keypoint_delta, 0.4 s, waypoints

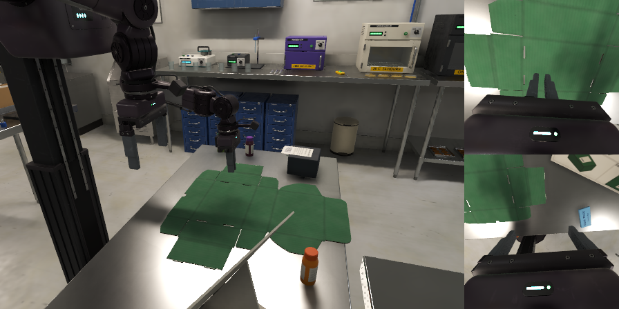R -183 258 578, 0 100 0, -26 0 -96, 110. L -6 453 869, 7 99 -10, -27 -7 -96, 12. Base. Camera 544, -1 42 91, 100 1 0

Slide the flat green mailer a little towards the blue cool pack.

R500500500500500500500500500 L518550519509499503503499480 B500500500
